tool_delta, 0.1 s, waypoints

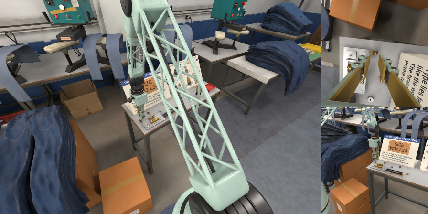R -155 777 733, 0 100 0, -58 0 82, 27. Camera 1660, 0 68 73, 100 0 0

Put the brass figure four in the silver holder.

R500500515500500500500
